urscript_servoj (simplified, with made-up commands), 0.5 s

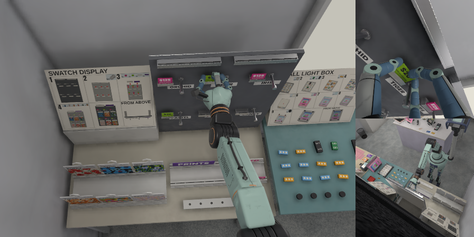R joints -5 24 91 14 -22 49, 766 46 550, 99 0 -17, 8 -88 47, 36, tips 0 -37 147, -6 -3 134, -29 17 147. Torso joints 309. Base. Camera 207 200 1425, 41 -2 -91, -5 -100 0
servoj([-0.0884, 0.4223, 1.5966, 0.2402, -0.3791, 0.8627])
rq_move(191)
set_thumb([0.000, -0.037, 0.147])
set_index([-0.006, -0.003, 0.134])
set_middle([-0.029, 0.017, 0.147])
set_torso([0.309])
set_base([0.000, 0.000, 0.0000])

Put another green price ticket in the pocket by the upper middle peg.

servoj([-0.0928, 0.4252, 1.5975, 0.2597, -0.3829, 0.8250])
rq_move(218)
set_thumb([0.000, -0.033, 0.147])
set_index([-0.005, -0.003, 0.134])
set_middle([-0.025, 0.012, 0.146])
set_base([0.000, 0.000, 0.0001])
